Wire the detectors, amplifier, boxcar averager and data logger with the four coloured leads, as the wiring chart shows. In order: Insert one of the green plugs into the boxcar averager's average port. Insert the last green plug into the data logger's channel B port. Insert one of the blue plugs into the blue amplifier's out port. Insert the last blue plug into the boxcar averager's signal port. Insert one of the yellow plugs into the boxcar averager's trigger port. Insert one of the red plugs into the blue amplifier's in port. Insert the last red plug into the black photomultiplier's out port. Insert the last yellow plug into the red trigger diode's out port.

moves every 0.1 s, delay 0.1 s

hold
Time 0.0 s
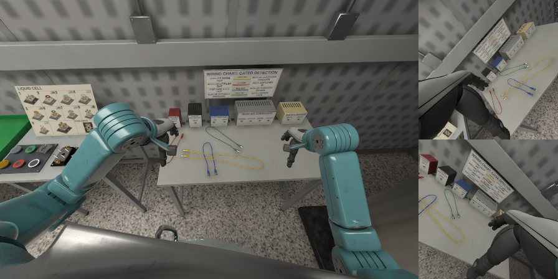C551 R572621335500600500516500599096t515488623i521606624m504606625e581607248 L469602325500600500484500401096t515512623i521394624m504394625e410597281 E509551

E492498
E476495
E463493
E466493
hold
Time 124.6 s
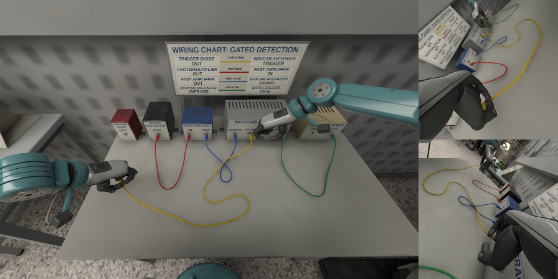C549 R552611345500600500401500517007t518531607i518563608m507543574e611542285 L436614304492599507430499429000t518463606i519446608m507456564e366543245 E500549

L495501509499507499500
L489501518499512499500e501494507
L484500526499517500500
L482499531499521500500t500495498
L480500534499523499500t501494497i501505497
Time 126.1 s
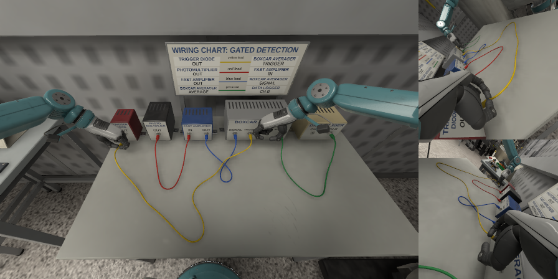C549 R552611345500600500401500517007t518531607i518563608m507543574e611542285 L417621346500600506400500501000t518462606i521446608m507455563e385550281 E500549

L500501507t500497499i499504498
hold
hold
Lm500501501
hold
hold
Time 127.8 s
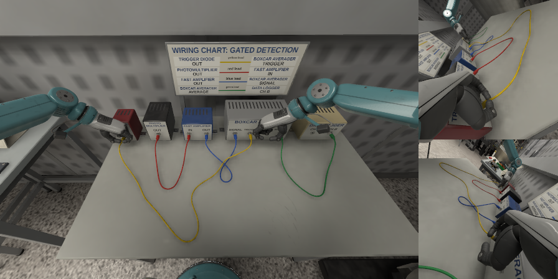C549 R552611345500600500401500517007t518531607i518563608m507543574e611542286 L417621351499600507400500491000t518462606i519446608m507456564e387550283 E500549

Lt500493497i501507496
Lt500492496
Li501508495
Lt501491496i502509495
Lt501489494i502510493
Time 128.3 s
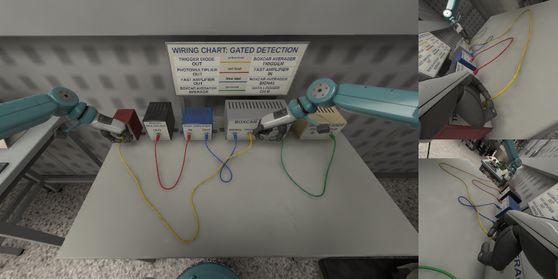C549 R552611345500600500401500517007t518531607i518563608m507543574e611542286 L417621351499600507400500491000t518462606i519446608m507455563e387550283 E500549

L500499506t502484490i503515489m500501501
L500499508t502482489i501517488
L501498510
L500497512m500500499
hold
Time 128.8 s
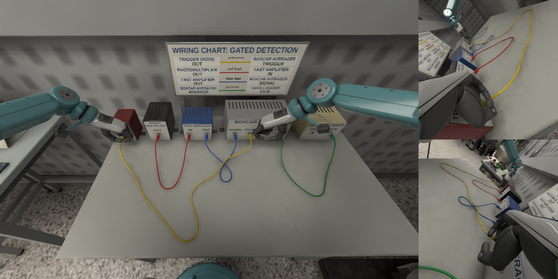C549 R552611345500600500401500517007t518531607i518563608m507543574e611542286 L417620353499600507400500491000t519461606i519446608m507456564e390551285 E500549

hold
L500498508
hold
hold
L500498504e500495501
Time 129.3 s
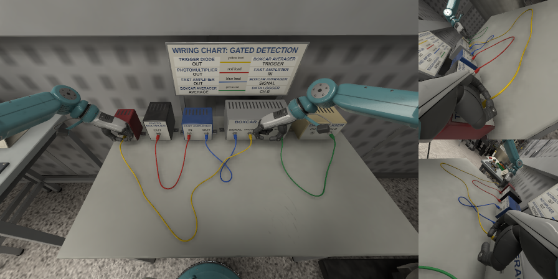C549 R552611345500600500401500517007t518531607i518563608m507543574e611542286 L417621354499600506400500491000t519461606i519446608m507455563e390551285 E500549

L500498501
L500498499
L500498498
hold
hold
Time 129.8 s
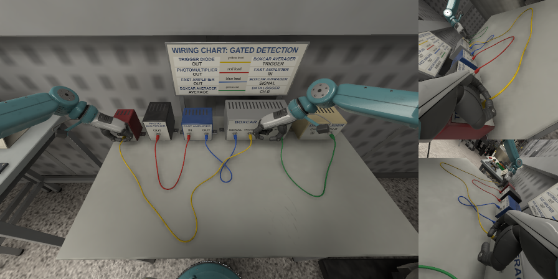C549 R552611345500600500401500517007t518531607i518563608m507543574e611542285 L417621352499600507400500490000t518461606i519446609m507455563e388550284 E500549

hold
R501497487500504500500t500494501i500505500 L501499498t502485491i503514489m500500501
R502495473500508500500t499490500i499511500 L500499496t500499498i501500496m500501505
R503492458500513500500t497487500i498513499e528483470 L500499495t499516501i498483499m500501506
R504490448500516500500t498491500e531479462 L501500495t498522502i497479500m500502508
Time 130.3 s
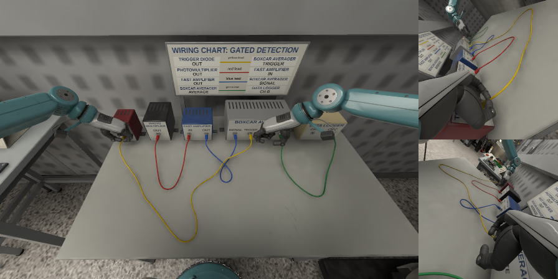C549 R553609335501600500404501528022t516521607i517573608m507544574e618538278 L417620352499600507400500490000t517464606i519442607m507456567e387550283 E500549

R504488441500518501500 L500500495t499521501i497479500m499500506
R502488439499518501500t501498500 L499500496t499511500i498490500m499499505
R501488444499517501500e523505453 L500497496t500503499
R501490452499515500500e519511457 L500493495
R501493463499511500500 L500486493
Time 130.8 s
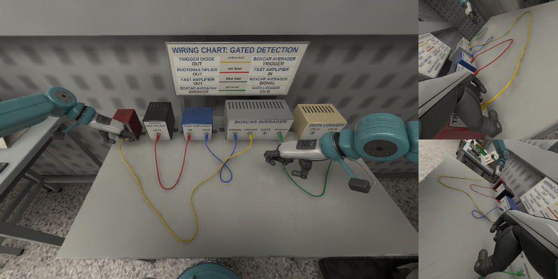C549 R555603305500600501418500557029t516516607i516577607m507544574e632536253 L417619349499600507400500490029t516483607i516422608m506456574e385548281 E500549

R501495474499508500500 L500481488500499500500
R501498487 L499480477499495500500
R500500496 L499482465498489500500
R500500499500500500500 L500485453498484499500e470485451
R500500500 L501487445497480499500
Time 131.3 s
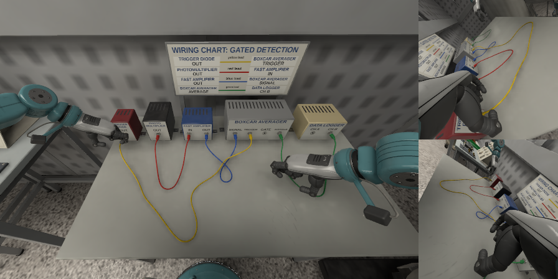C549 R555602298500600500422500563029t516516607i516577607m507544574e634538246 L416609334498600506403499476029t516483607i516422608m506456574e373541264 E500549

L502487440497479498500
L502488440497481498500
L502489446498483498500
L502491454498485498500
L501494464498489498500
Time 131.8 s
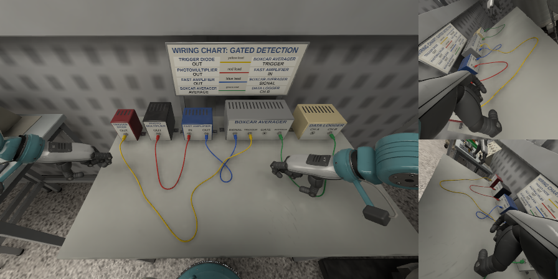C549 R555602298500600500422500563029t516516607i516577607m507544574e634538246 L417603305499600502417500444029t516483607i516422608m506456574e364541231 E500549

L501496474498492499500
L500497487
L500499496499499500500e500503496
Le499503500
hold
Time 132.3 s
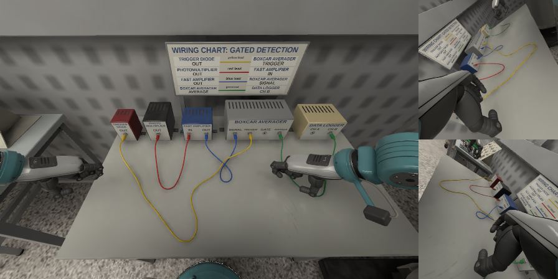C549 R555602298500600500422500563029t516516607i516577607m507544574e634538246 L417602297500600500422500438029t516483607i516422608m506456574e365541222 E500549

hold
hold
hold
hold
hold
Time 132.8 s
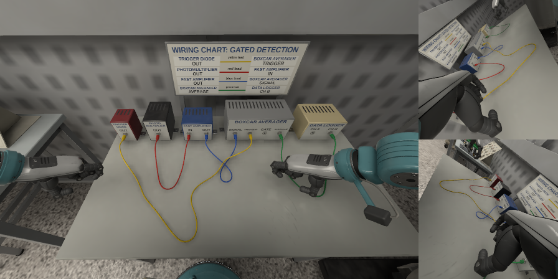C549 R555602298500600500422500563029t516516607i516577607m507544574e634538246 L417602298500600500421500438029t516483607i516422608m506456574e365541222 E500549

hold
hold
hold
hold
hold
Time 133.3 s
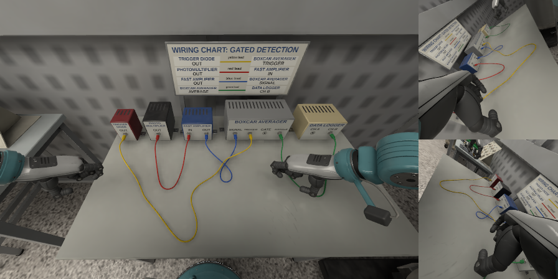C549 R555602298500600500422500563029t516516607i516577607m507544574e634538246 L417602298500600500421500438029t516483607i516422608m506456574e365541222 E500549

done
